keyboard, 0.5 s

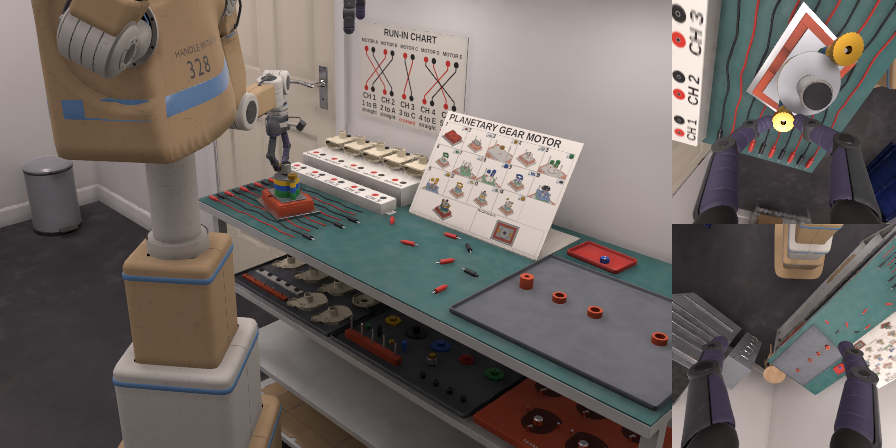R 28 170 1197, 0 100 0, 14 0 99, 126, tips 0 -74 146, 0 74 147. L -167 692 2013, 0 100 1, -42 1 -91, 20, tips 0 18 145, 0 -19 146. Base. Camera 809, 0 40 92, 100 1 0

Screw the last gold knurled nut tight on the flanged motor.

L> d1 w1 e63 j1 x16 thumb 0 -1 -1 index 0 1 0
